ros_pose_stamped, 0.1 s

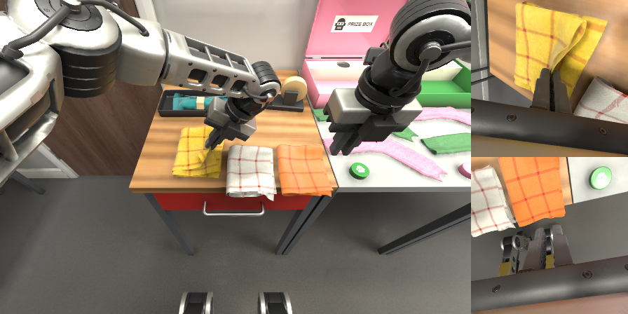R 370 -198 953, 9 0 -100, 1 -100 0, 11. L 475 63 847, 0 54 -84, 1 -84 -54, 3. Base. Head 0 52. Camera 115 0 1251, 62 0 -79, 0 -100 0
right_pose: {position: {x: 0.3699, y: -0.1983, z: 0.9525}, orientation: {x: -0.999, y: -0.005, z: -0.046, w: 0.000}}
right_gripper: {position: 0.0110}
left_pose: {position: {x: 0.4748, y: 0.0634, z: 0.8471}, orientation: {x: -0.959, y: -0.005, z: -0.001, w: 0.284}}
left_gripper: {position: 0.0027}
base: {forward: 0.0000, left: 0.0000, turn_left: 0.000}
head: {pan: 0.000, tilt: 0.908}

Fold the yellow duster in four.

left_pose: {position: {x: 0.4749, y: 0.0623, z: 0.8455}, orientation: {x: -0.957, y: -0.005, z: -0.001, w: 0.290}}
left_gripper: {position: 0.0004}
